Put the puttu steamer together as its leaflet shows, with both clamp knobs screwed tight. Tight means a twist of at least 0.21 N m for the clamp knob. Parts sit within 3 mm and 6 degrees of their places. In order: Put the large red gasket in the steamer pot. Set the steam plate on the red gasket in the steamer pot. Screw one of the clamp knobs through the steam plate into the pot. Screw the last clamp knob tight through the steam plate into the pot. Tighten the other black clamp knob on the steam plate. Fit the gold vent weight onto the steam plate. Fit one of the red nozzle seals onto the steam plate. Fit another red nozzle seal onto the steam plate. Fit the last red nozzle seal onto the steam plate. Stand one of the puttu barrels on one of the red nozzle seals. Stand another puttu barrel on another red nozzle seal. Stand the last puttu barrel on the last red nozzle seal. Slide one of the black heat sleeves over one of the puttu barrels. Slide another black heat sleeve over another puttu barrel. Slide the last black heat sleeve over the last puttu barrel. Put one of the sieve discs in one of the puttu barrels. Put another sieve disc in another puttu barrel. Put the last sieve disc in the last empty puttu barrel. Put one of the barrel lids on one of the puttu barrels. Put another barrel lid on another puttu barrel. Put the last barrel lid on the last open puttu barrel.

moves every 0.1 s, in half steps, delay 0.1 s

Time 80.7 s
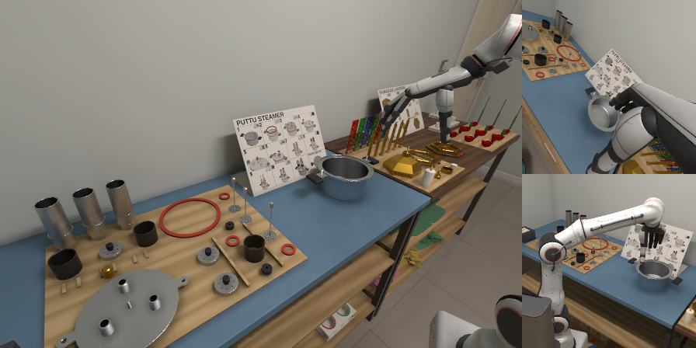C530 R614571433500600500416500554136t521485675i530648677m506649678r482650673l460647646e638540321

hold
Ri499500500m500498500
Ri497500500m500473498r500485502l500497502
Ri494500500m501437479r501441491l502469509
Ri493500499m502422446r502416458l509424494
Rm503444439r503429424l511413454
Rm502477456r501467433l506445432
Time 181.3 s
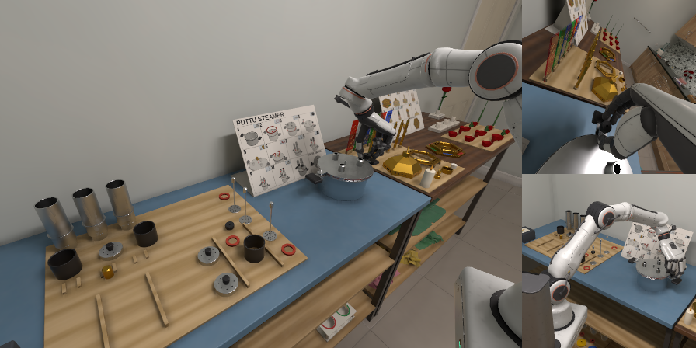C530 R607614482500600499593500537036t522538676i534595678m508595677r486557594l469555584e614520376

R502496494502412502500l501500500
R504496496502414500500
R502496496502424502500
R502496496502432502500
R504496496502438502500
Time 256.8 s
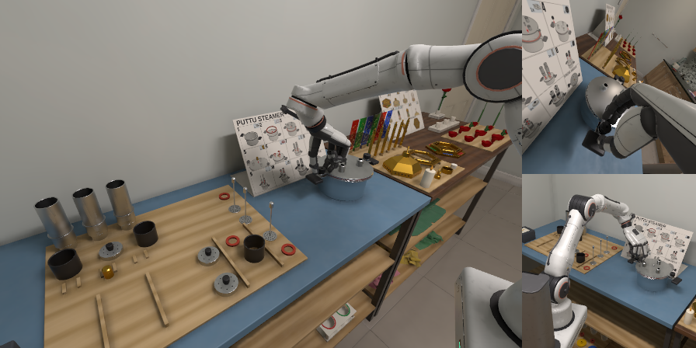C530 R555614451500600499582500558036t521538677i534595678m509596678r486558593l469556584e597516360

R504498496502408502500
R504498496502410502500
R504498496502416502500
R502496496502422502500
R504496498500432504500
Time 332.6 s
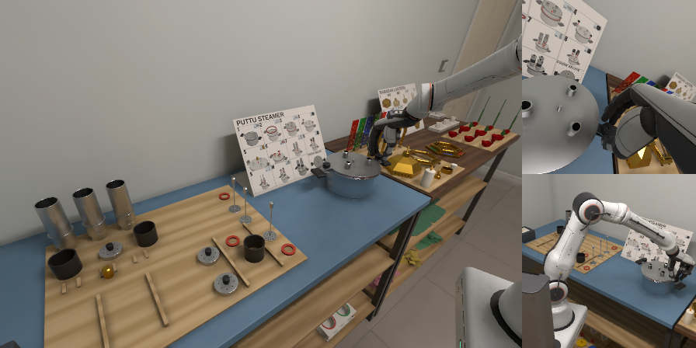C530 R618614481500600500481500598032t515540676i535591677m509595678r486559582l469558575e635503357

Rl500500504
Rr500499507l500500502
Rt501500500r500500503l500500502
Rr500500503
Rl501500502
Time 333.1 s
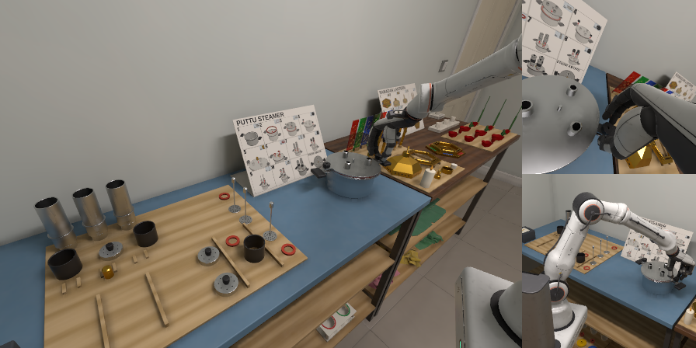C530 R618614481500600500481500598036t521538676i534595678m509595678r486557593l469556582e635503357

R500498498500494500500
R504498498500480500500l501499501
R508498498500470500500
R506498498500462500500
R502500498500456502500
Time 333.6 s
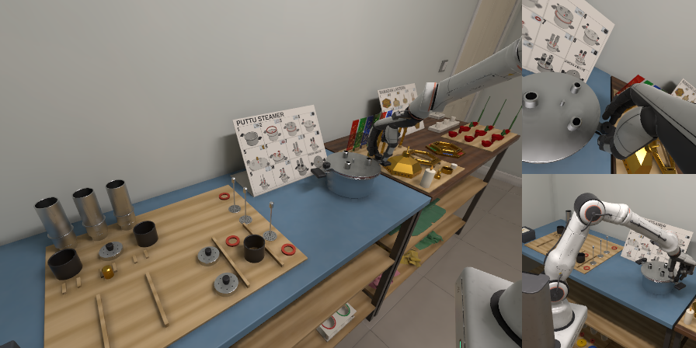C530 R619614481501600500469501595036t521538676i534595678m509595678r486557594l470555584e636504358

R500500500500452502500
R500498502500446502500
R500498500498440502500t500501500m500499500
R500498500498454502500t500505500i500496500m500495500
hold
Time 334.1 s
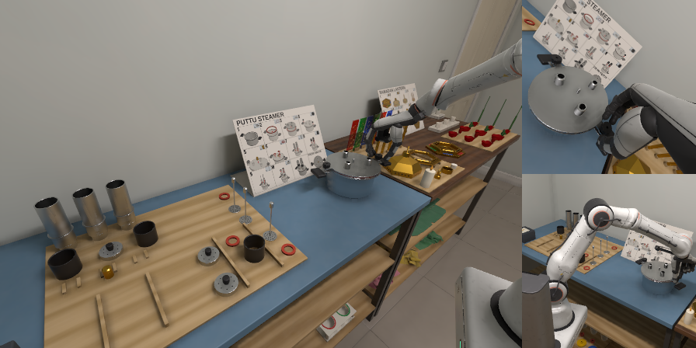C530 R619614481501600500428501569036t521538676i534595678m509595678r486557594l470555584e640509367

R500498496t500504500i500495500m500495500
R500498496500500502500t500504500i500495500m500495500
Ri500495500m500495500
Rt500504500i500495500m500495500
Rt500499500i500495500m499500500
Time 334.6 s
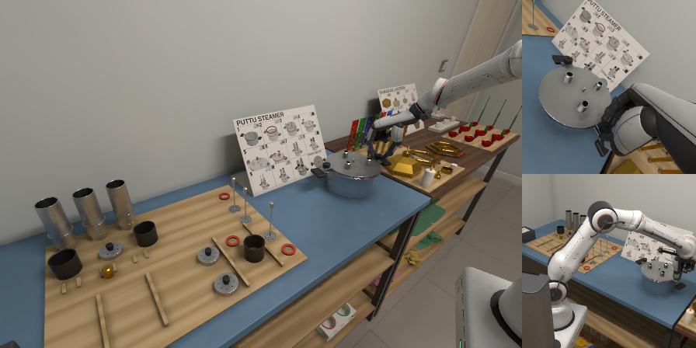C530 R619614482500600500422500563022t521544677i534588678m509588678r486557594l470555584e641510369

Ri500495500
Rt501510497i499496498m499494497r500500498
Rt502523493i498491496m500488495r500500496l500501497
Rt503528491i497488495m500486494r500500496l501501496
Rt502525492m500488495r500500496
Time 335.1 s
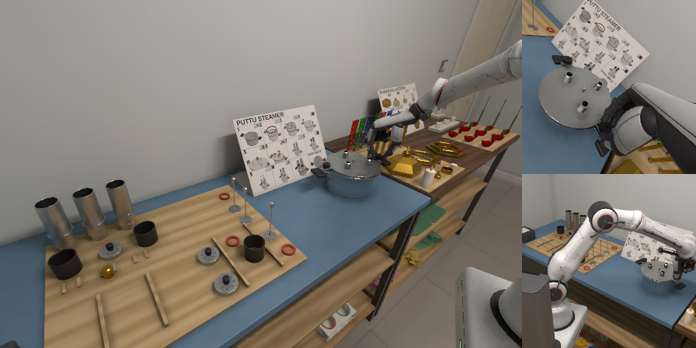C530 R619614482500600500422500563019t521546676i534585678m509586677r486557592l470555584e641511369

R500496498500516500500r500500496l501501496
R500498496500538500500r500500496
R500498496500550500500t503527491i498487496m499486495r500500496l500501497
R502498496500554498500t505531489i498487495m499483493r499501496l500501497
R502498496502554498500t508533488i498486495m499481492r499501496l500501497
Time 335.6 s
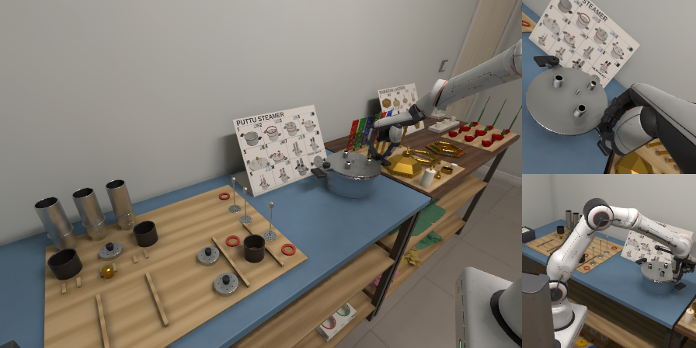C530 R619614481499600499439500579017t518547676i533583677m509587678r486557586l470557578e640507364

R502498498502546498500t510533487i497485494m499480491r500501496l500501497
R502496498500540498500r500501497l500501497
R502496498500536498500t514532487i496488495r500502498
R502496498502524498500
Rt518532488m498479490r499502499
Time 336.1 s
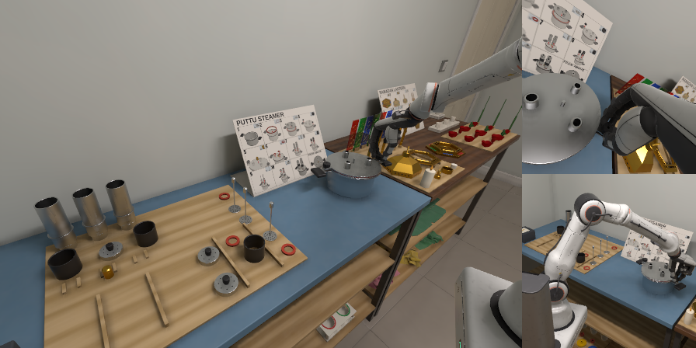C530 R619614481499600499476501597013t512549675i535580676m510587678r486559581l469559573e636504358

hold
Rt520533488m498478490r499502499
Rt517530490i497490496m498480491r500501499
Rt509514496i499496498m499491496
Rt499500500i500501500m501500500r500499500
R502496500t500499500m501501500
Rt501498500i500502500m500501500
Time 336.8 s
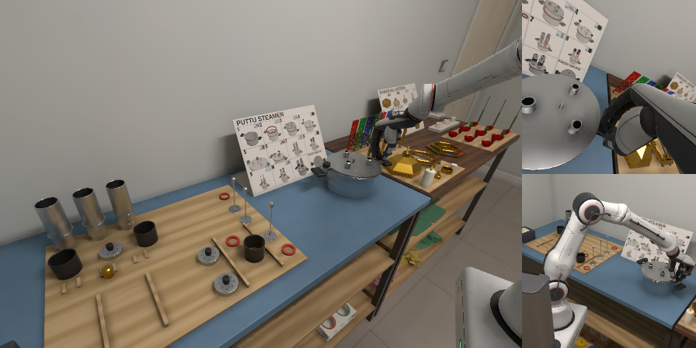C530 R619614481500600500480500598015t511548675i534581676m509588678r486561580l469559572e636503357

Rt501499500i500502500m500502500
Rt501497500i500504500m500504500
Rt506491501i500511501m500507500r500498506l501498505
Rt508491501i500513501m499505499r500499505l500498504
Rt508495501i499509501r500498510l501498508
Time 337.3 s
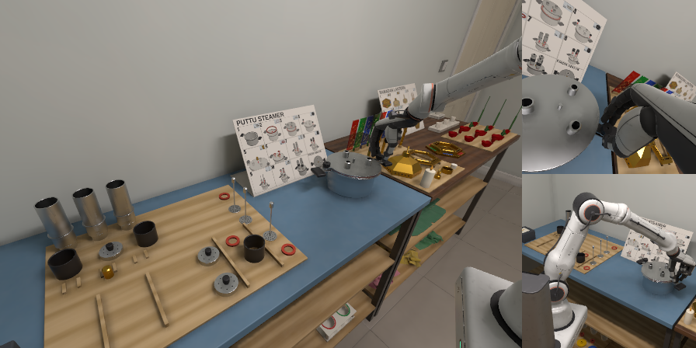C530 R619614481500600500481500598026t512543675i535587677m510593678r486559581l469558573e636503357

Ri499502501l501499506
Rr500499507l500500504
Rt501500500r500500503l500500502
Rr500500502l500500502
Rt501500500r500500501
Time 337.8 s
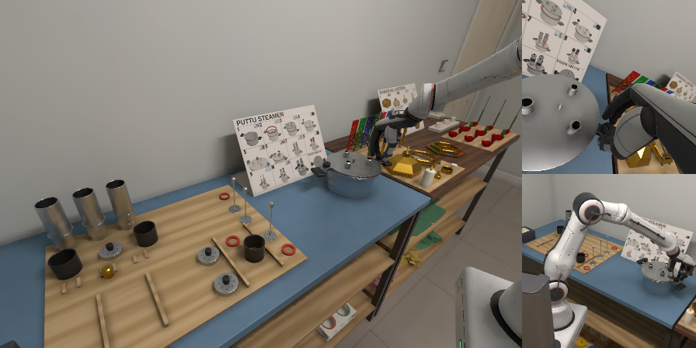C530 R619614481500600500481500598036t521538676i534595678m509595677r486557593l469556583e635503357

Rr500500501l501500502
Rl501499501
hold
R500484498
R500468498
R500456498
R500456496
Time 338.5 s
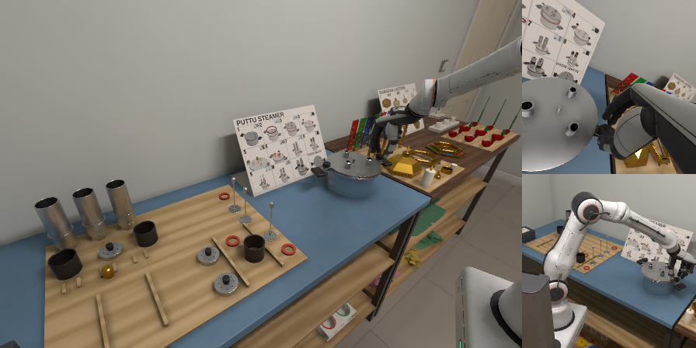C530 R619610481500600500481500598036t521538676i534595678m509595677r486557594l470555584e636503356

R500468498
hold
hold
hold
hold
B501501499
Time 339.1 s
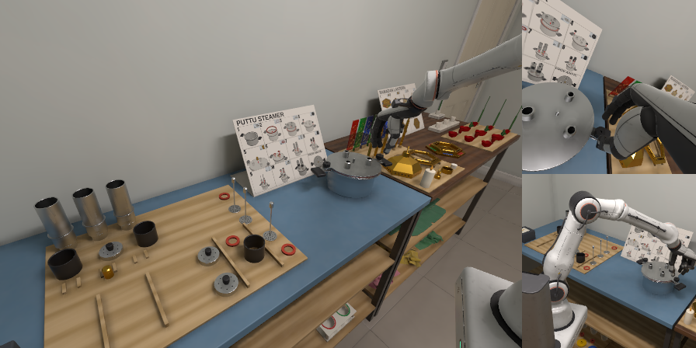C530 R619605481500600500481500598036t521538676i534595678m509595677r486557594l470555584e636502354

B503507495
B508517487
B514527479
B519536472
B523544465
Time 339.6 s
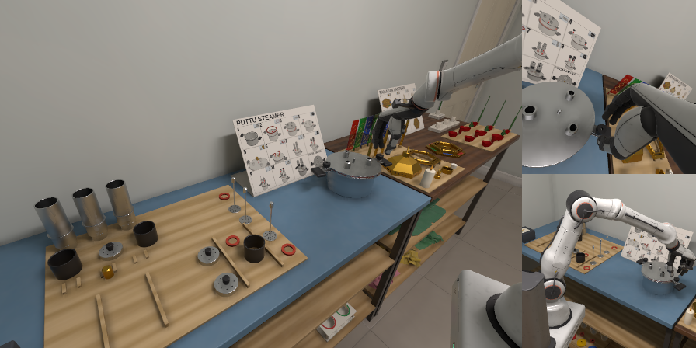C530 R619605478500600500484500599036t521538676i534595678m509595677r486557594l470555584e631502350

B527549460
B529553456
B531556454
B531557455
B530556456
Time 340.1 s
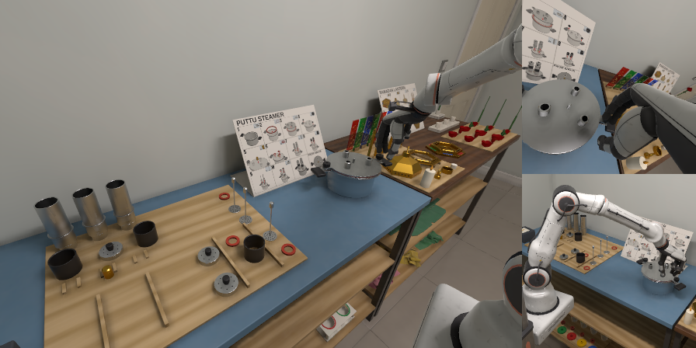C530 R618605467500600500500500600036t521538676i534595678m509595677r486557594l470555584e610502339

R500498498 B528553457
B525547462
B522540467
B517532474
B512523481
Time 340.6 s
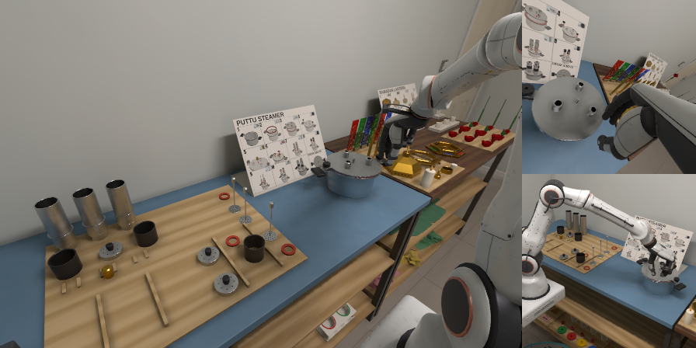C530 R614605456500600500515500599036t521538676i534595678m509595677r486557594l470555584e587502331

B506513490
hold
hold
hold
hold
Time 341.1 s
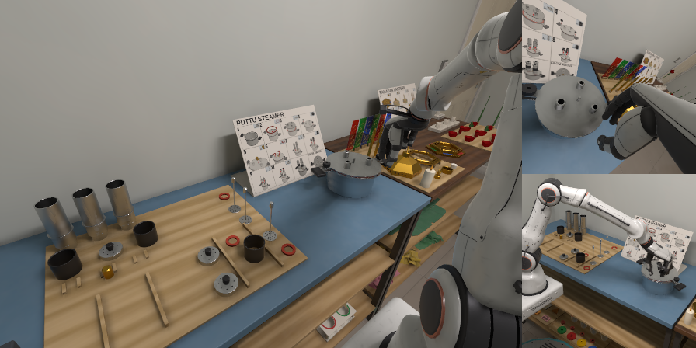C530 R613605454500600500518500598036t521538676i534595678m509595677r486557594l470555584e581502329

hold
R490472494i500499499m500501500
R476446486t501507499i499495499m500497499r500500499l500500499
R452440475t500502500i500497500m500499500r500500501l500500501
R428454465t500504499i500499500m500498500r500500499l501500500
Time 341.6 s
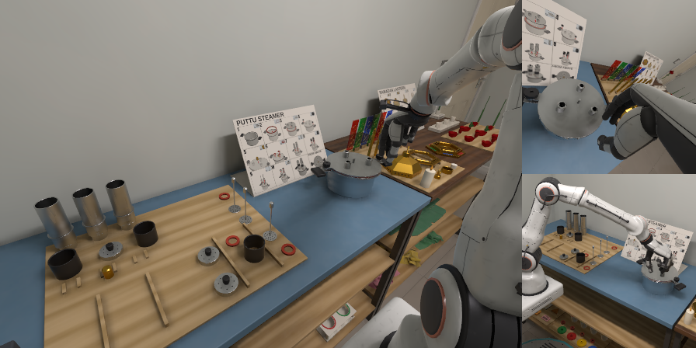C530 R611599453500600500518500598035t521539676i534593678m509595677r486557594l470555584e580500326

R411470459t501514496i499494498m500494498r500501497l501501498
R407484457t500499500i500499500m500501500r500500499l501500500
R405496455t501506499i500496499m500497499r500500498l500500499
R403502455498500502500t499492503i501504502m500502502r500500502l500500502
R403506455t500501500i500501500m500499500r500500501l500501500
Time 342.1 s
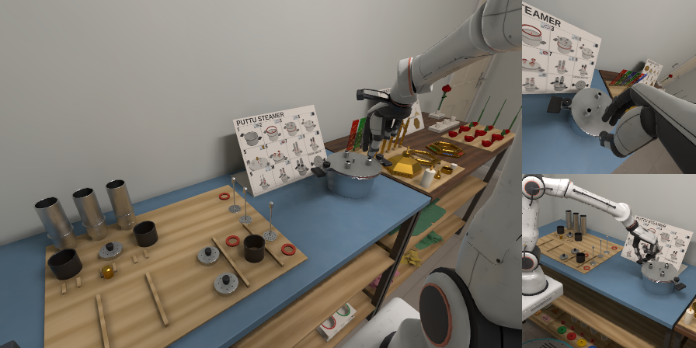C530 R588592443501600501519499598024t522546675i533589677m509592677r486557592l470555584e572496311

R405508455t499494502i500503501m500501501r500500502l500500501
R403510455498502502500
R403510455
R405510455
R403508455
